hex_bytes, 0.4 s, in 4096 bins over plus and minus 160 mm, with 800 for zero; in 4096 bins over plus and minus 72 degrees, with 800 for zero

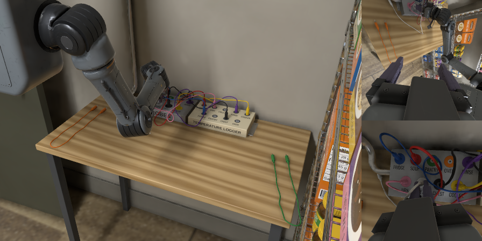R -105 772 1374, 8 87 49, 99 0 -16, 12. L -492 472 1291, 68 68 -26, 48 -69 -55, 94. Base. Camera 844, 0 54 84, 100 0 0

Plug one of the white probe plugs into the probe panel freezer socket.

7937FD8687FB7F07FEFFF800800800800800800000800800800
